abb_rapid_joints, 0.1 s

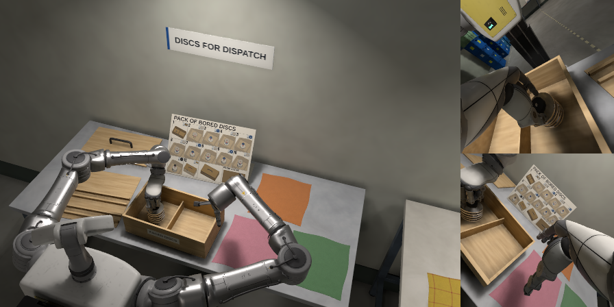R joints 67 74 -52 115 -108 69 -138, 576 -211 232, 0 0 -100, 95 30 0, 104, tips 9 -10 133, 25 112 135, 6 113 135, -11 113 131. L joints 84 34 -81 73 127 -97 -114, 611 103 105, -2 0 -100, 98 19 -2, 30, tips 13 -19 134, 16 -83 135, 7 -47 80, -11 -43 71. Torso joints 694. Base. Camera -433 -581 1539, 70 23 -68, 33 -95 2
T_ROB_R: MoveAbsJ [67.3,73.6,-52.0,115.0,-107.8,69.2,-138.2], vmax, fine, tool0;
T_ROB_R: g_MoveTo 103.7;
T_ROB_R: Set_thumb [8.8,-10.0,133.1];
T_ROB_R: Set_index [24.9,112.2,134.9];
T_ROB_R: Set_middle [6.5,112.7,135.3];
T_ROB_R: Set_ring [-11.4,113.1,131.3];
T_ROB_L: MoveAbsJ [84.5,34.5,-81.3,73.5,127.0,-97.1,-114.4], vmax, fine, tool0;
T_ROB_L: g_MoveTo 30.2;
T_ROB_L: Set_thumb [13.3,-18.7,134.4];
T_ROB_L: Set_index [15.9,-83.1,135.5];
T_ROB_L: Set_middle [6.9,-47.2,79.9];
T_ROB_L: Set_ring [-10.6,-43.2,70.9];
Set_torso [694.1];
Set_base [0.0,0.0,0.0];

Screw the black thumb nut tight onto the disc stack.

T_ROB_L: MoveAbsJ [84.4,35.4,-81.0,75.2,127.0,-94.4,-111.5], vmax, fine, tool0;
T_ROB_L: g_MoveTo 30.7;
T_ROB_L: Set_thumb [13.1,-18.5,134.0];
T_ROB_L: Set_index [16.1,-82.7,135.3];
T_ROB_L: Set_middle [6.9,-47.2,80.1];
T_ROB_L: Set_ring [-10.6,-43.2,71.0];
